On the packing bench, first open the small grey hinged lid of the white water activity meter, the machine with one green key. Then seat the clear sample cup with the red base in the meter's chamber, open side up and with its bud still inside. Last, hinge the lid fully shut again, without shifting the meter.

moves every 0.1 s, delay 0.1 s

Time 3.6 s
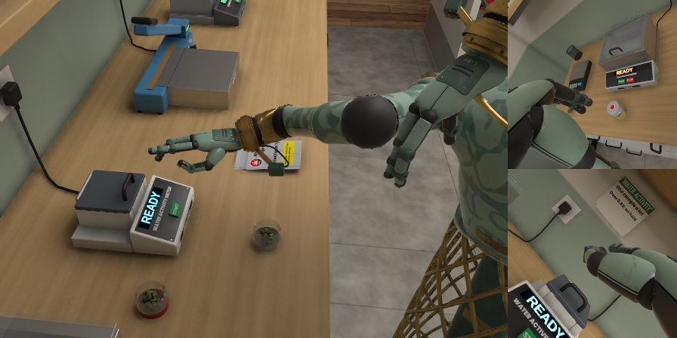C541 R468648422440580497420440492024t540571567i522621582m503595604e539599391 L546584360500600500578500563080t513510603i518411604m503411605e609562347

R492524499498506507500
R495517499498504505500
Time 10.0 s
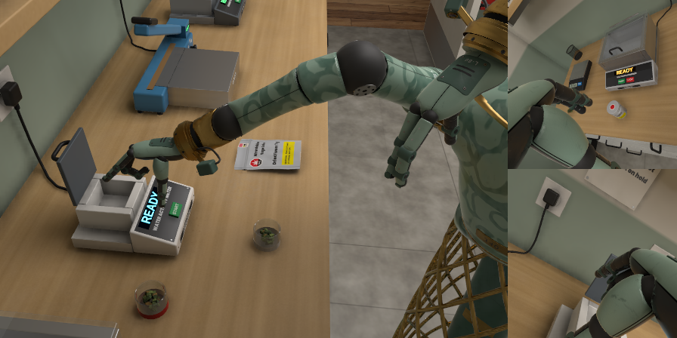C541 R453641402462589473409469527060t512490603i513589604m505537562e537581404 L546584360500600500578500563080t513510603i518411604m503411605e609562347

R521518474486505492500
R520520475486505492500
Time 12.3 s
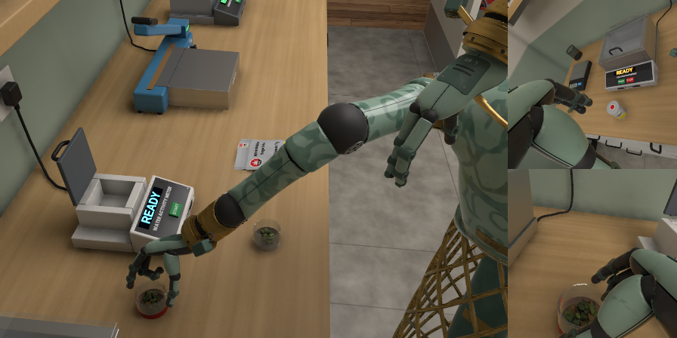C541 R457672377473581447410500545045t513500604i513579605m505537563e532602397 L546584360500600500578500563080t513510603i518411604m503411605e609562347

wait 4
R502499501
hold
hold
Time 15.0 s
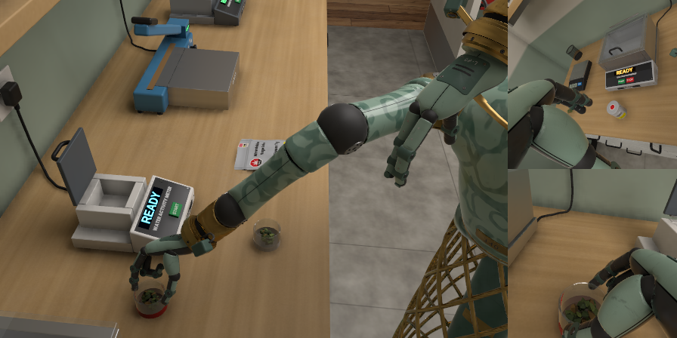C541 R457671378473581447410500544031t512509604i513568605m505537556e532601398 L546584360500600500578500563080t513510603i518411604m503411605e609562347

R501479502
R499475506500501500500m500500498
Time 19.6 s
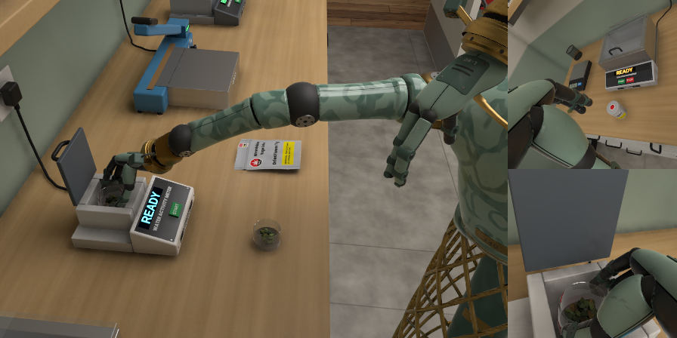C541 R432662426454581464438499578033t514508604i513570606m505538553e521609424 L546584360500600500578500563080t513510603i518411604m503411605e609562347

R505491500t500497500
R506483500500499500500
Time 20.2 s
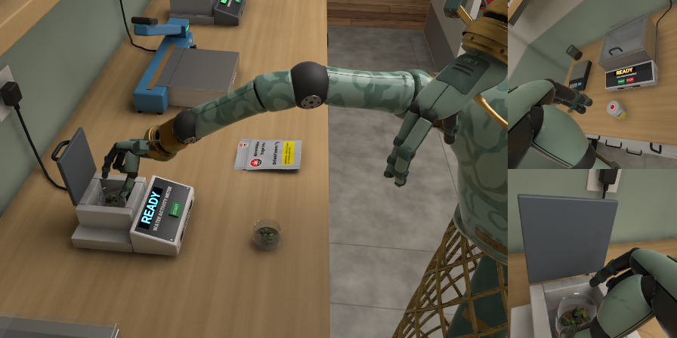C541 R437653426454582466434495575036t513506604i513572606m505536558e524595421 L546584360500600500578500563080t513510603i518411604m503411605e609562347

R517485498505495502500m500500504
R515487498505496501500
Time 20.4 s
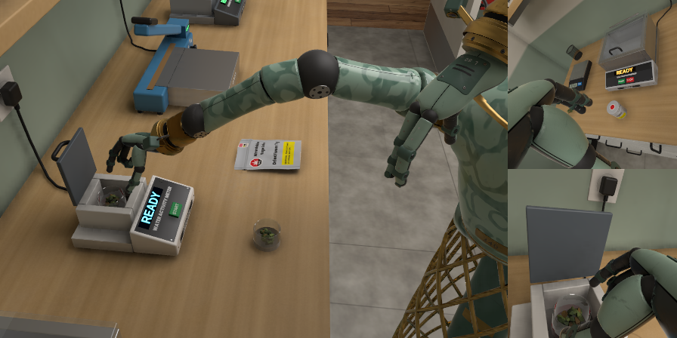C541 R440649426454583467432491572036t513506604i513572606m505536561e526590419 L546584360500600500578500563080t513510603i518411604m503411605e609562347

R510492499503497501500
hold
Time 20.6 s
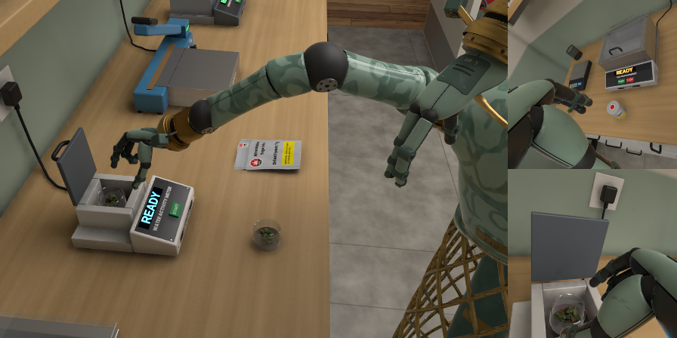C541 R442647425454583469430488570036t513506604i513572606m505536562e527588417 L546584360500600500578500563080t513510603i518411604m503411605e609562347

hold
hold
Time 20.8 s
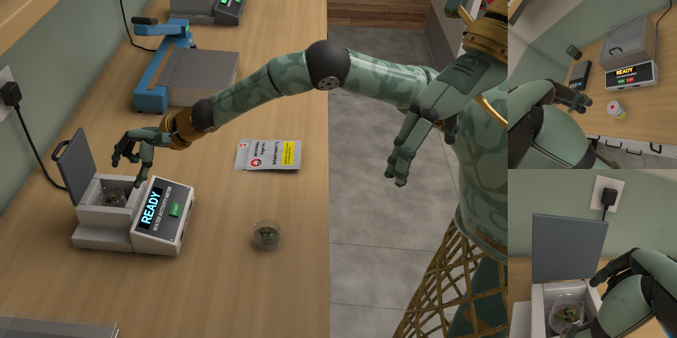C541 R442647425454583468430488570036t513506604i513572606m505536562e527588418 L546584360500600500578500563080t513510603i518411604m503411605e609562347

hold
hold
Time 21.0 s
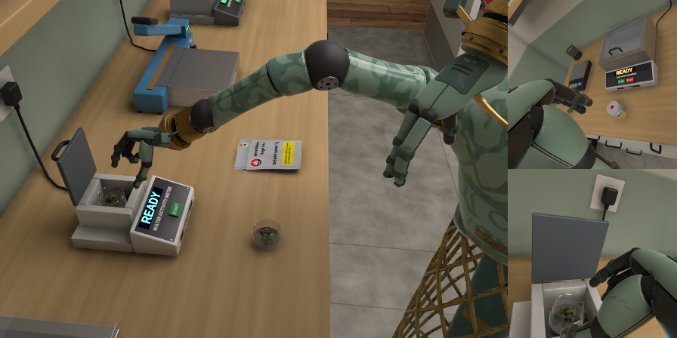C541 R442647425455583468430488570036t513506604i513572606m505536562e527588418 L546584361500600500578500563080t513510603i518411604m503411605e609562347

R502499499
hold
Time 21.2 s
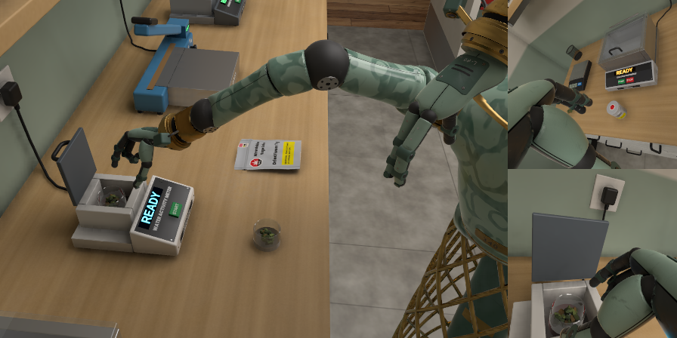C541 R442647425454583468430488570036t513506604i513572606m505536562e527588418 L546584360500600500578500563080t513510603i518411604m503411605e609562347

hold
hold
Rt514512500i505506501m500497505
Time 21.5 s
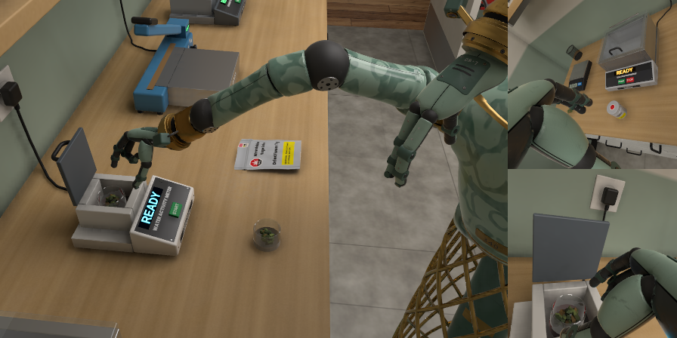C541 R441647425454583468430488570036t513506604i513572606m505536562e527588418 L546584360500600500578500563080t513510603i518411604m503411605e609562347

Rt517521500i506519496m500501509
Rt515530495i506520495m499505511
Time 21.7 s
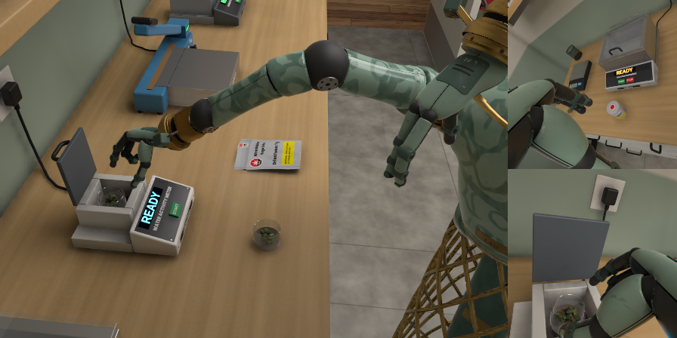C541 R441647425454583468430488570030t524515605i516580606m505535567e527588418 L546584360500600500578500563080t513510603i518411604m503411605e609562347

Rt510536486i504520493m499506512
Rt505535480i503519491m499508511
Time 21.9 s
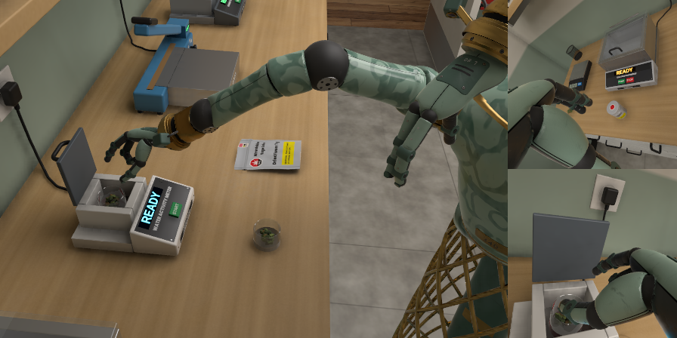C541 R441647425454583468430488570018t531535601i519594601m504539574e527588418 L546584360500600500578500563080t513510603i518411604m503411605e609562347

Rt501531477i502517490m500509511
Rt498523479i501514490m500511510
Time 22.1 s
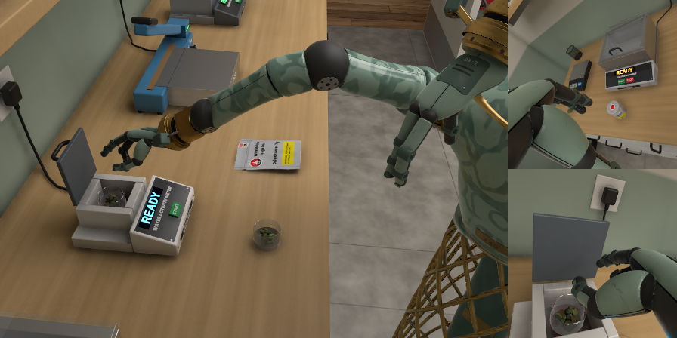C541 R441647425454583468430488570006t533556587i521605595m504544581e527588418 L546584360500600500578500563080t513510603i518411604m503411605e609562347

Ri501513489m500512509
Rt499506492i501511489m500513508
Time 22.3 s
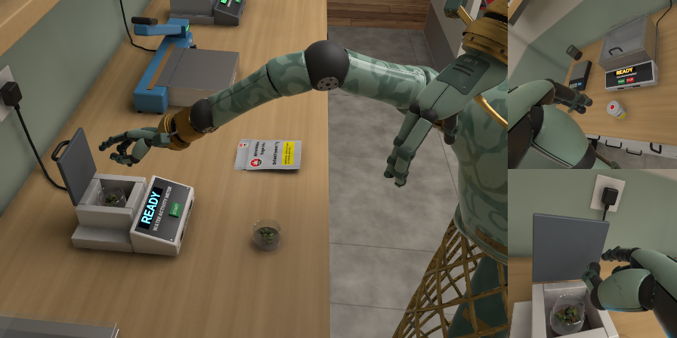C541 R441647425454583468430488570002t531568576i521613589m504551588e527588418 L546584360500600500578500563080t513510603i518411604m503411605e609562347

Rt501502496m500515507
Rm500516506
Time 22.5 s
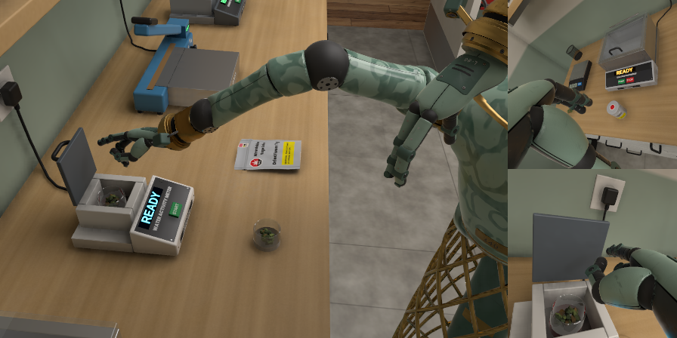C541 R441647425454583468430488570008t531569573i522619583m504560593e527588418 L546584360500600500578500563080t513510603i518411604m503411605e609562347

Rm500515504
R502499500501500500500m500511504
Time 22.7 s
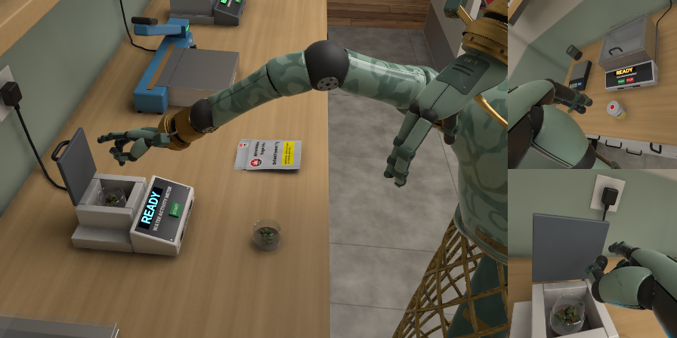C541 R441647425454583468430488570013t532569572i522620581m504570596e527588418 L546584360500600500578500563080t513510603i518411604m503411605e609562347

R503496499503498501500t501500500m500508503
R504492499506495502500t502500499m500506503
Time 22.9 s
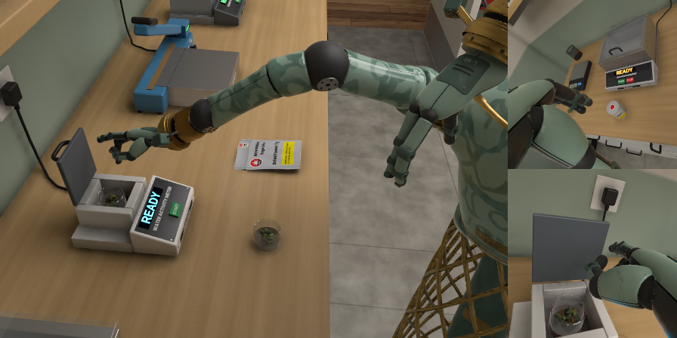C541 R441647425455584470429487569016t533570572i522620581m504576599e527588417 L546584360500600500578500563080t513510603i518411604m503411605e609562347

R504489499510492503500m500506503
R504487499512490504500m500506503
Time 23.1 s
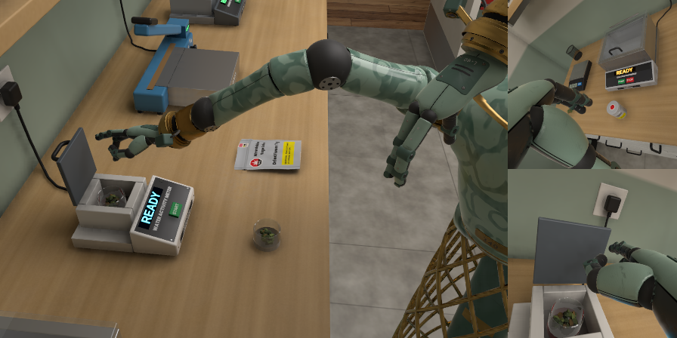C541 R442645425455585473425480564018t534570571i522620581m504580600e528586416 L546584360500600500578500563080t513510603i518411604m503411605e609562347

R504486498513489504500m499506502
R504487498513489504500m499506502
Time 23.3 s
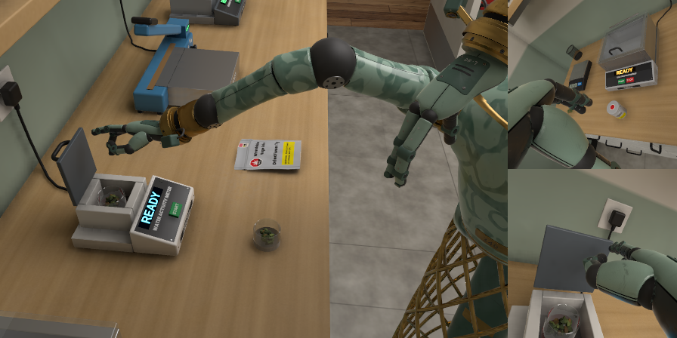C541 R442642425454586478421472555020t534570571i522620581m504584602e529585415 L546584360500600500578500563080t513510603i518411604m503411605e609562347

R502487499513489504500m500506502
R500488499513489504500t501501500m500506502
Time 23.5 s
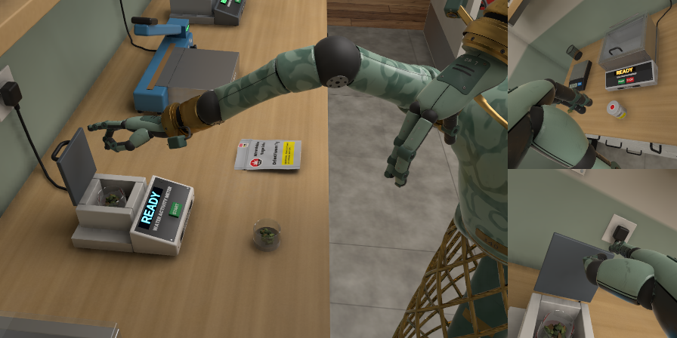C541 R442639425453587482418465545022t535570571i522620581m503588603e530584414 L546584360500600500578500563080t513510603i518411604m503411605e609562347

R499490499513489504500t502501499m500506501
R498492499513488505500t502501499m500506500
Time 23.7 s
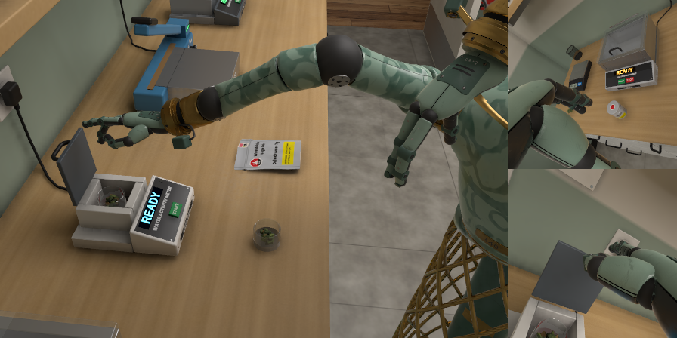C541 R441637425452587487415458534023t536570571i522620581m503592604e531584414 L546584360500600500578500563080t513510603i518411604m503411605e609562347

R496493499513488505500t503501498
R495494500513489504500t503501498m500502500
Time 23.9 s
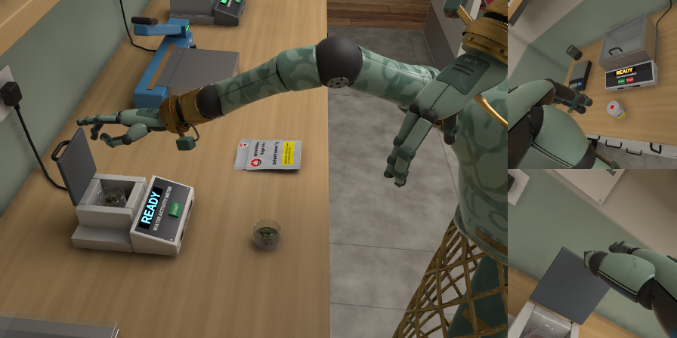C541 R440635425450586491414453521024t537571570i522620581m503595604e530585414 L546584360500600500578500563080t513510603i518411604m503411605e609562347

R496494500512491504500t502500499
R497495500510492503500t501500499
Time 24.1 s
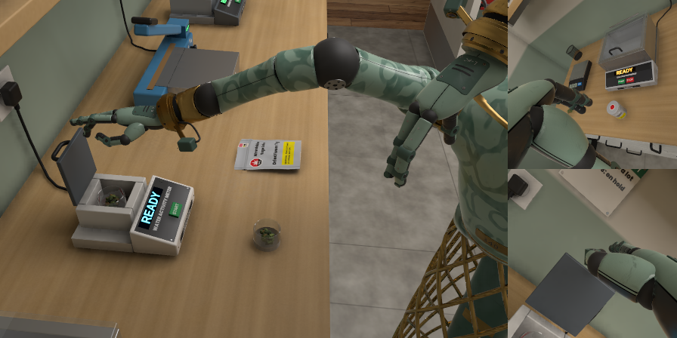C541 R438634425448586496415449510024t539571569i522620581m503596604e529586414 L546584360500600500578500563080t513510603i518411604m503411605e609562347

R498496499508493503500t501500499
R499497500505495502500
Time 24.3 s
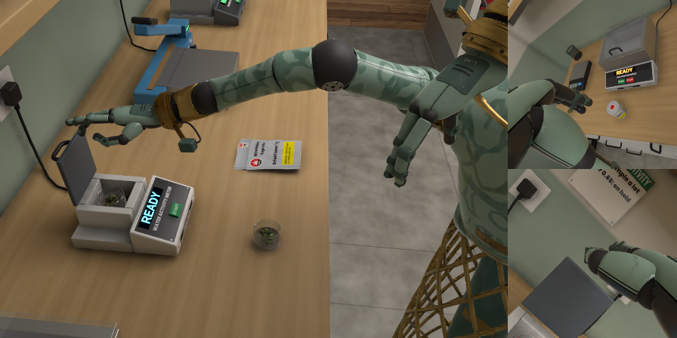C541 R437633425447585498415447502024t539571568i522620581m503596604e529586414 L546584360500600500578500563080t513510603i518411604m503411605e609562347

R501498500503497501500t501500499
R502499500
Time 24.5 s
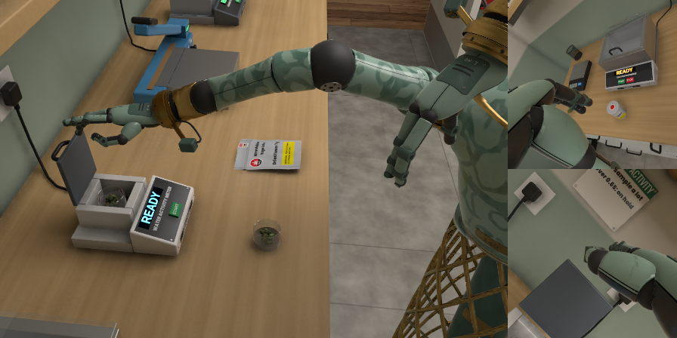C541 R437633425446584499416446498024t540571568i522620581m503596604e529586415 L546584360500600500578500563080t513510603i518411604m503411605e609562347

hold
hold
R493504500
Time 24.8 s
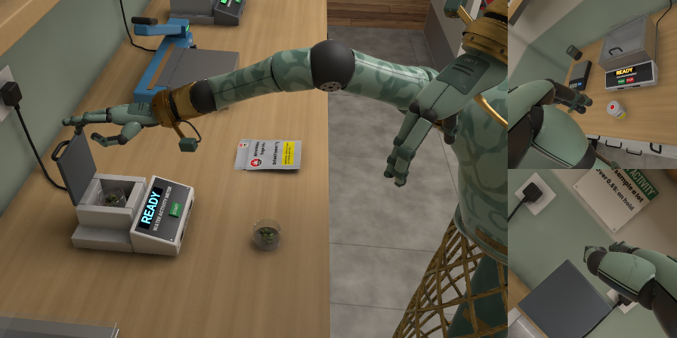C541 R437633425446584499416446498024t540571567i522620581m503596604e529587415 L546584360500600500578500563080t513510603i518411604m503411605e609562347

R483509501
R481512503499500499500t500500501
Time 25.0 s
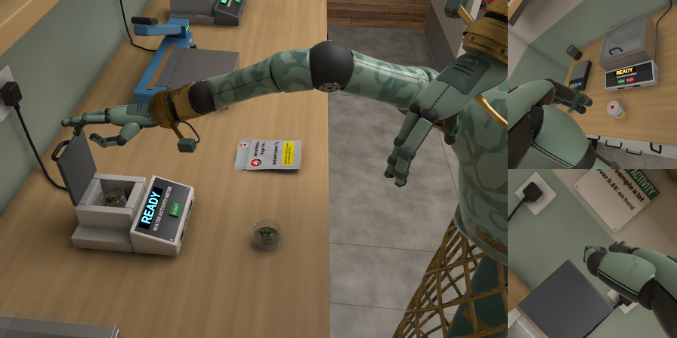C541 R434634425447585499415447498024t540571567i522620581m503596604e526590419 L546584360500600500578500563080t513510603i518411604m503411605e609562347

R485512503
R492510504500500501500
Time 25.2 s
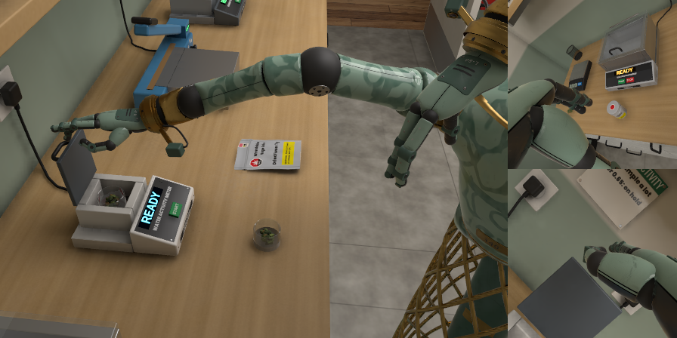C541 R429637425448585499415448498024t540571568i522620581m503596604e523595424 L546584360500600500578500563080t513510603i518411604m503411605e609562347

R499511502
R506510498
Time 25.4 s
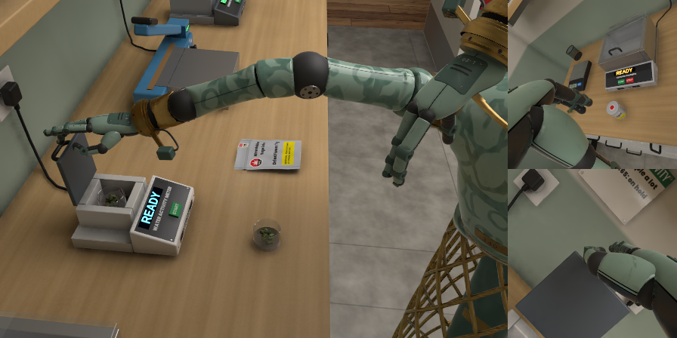C541 R427640427447585499415447498024t540571568i522620581m503596604e522598425 L546584361500600500578500563080t513510603i518411604m503411605e609562347

R510507497
R512504497
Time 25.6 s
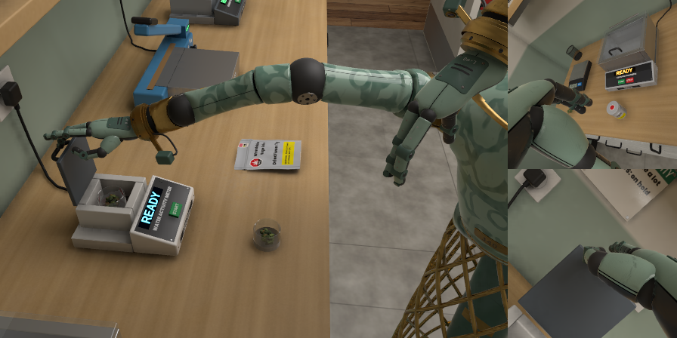C541 R427642426447585499415447498024t540571568i522620581m503596604e522599423 L546584361500600500578500563080t513510603i518411604m503411605e609562346

R514501499
R515501499
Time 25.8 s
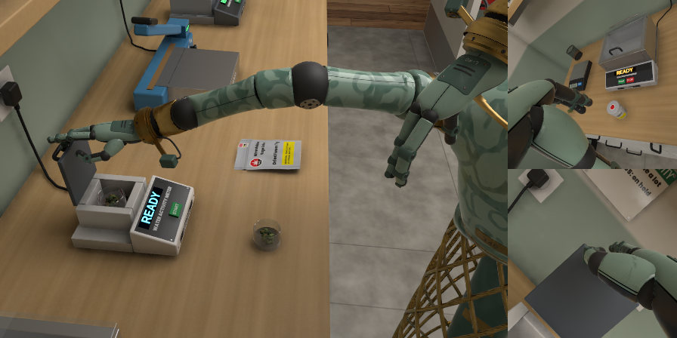C541 R429642426447585499415447498024t540571568i522620581m503596604e523597420 L546584360500600500578500563080t513510603i518411604m503411605e609562347

R516502499e504499485
R517502499500500501500
